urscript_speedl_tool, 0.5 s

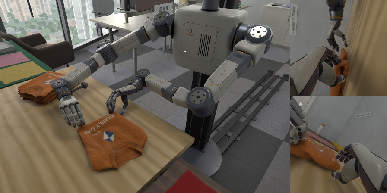R -268 547 634, 40 72 -57, 33 -70 -64, 39, tips 15 20 124, 21 74 125, 4 73 125, -13 74 122, -28 76 109. L -131 551 711, -13 63 -77, 87 44 21, 35, tips 15 -22 124, 21 -72 125, 4 -72 125, -12 -73 122, -28 -75 109. Base. Camera 1387, 0 55 84, 100 0 0

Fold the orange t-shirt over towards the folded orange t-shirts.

speedl(in_tool([0.002, 0.000, -0.036, 0.11, -0.01, -0.01]), a=5) # right
rq_move(134) # right
set_thumb([0.000, -0.005, 0.000]) # right
set_index([0.000, 0.004, 0.000]) # right
set_middle([0.000, 0.004, 0.000]) # right
set_ring([0.000, 0.004, 0.000]) # right
set_little([0.000, 0.004, 0.000]) # right
speedl(in_tool([-0.008, 0.043, -0.039, -0.01, 0.14, -0.10]), a=5) # left
rq_move(148) # left
set_thumb([0.000, 0.003, 0.000]) # left
set_index([0.000, -0.004, 0.000]) # left
set_middle([0.000, -0.003, 0.000]) # left
set_ring([0.000, -0.002, 0.000]) # left
set_little([0.000, -0.003, 0.000]) # left
set_base([0.000, 0.000, 0.000])
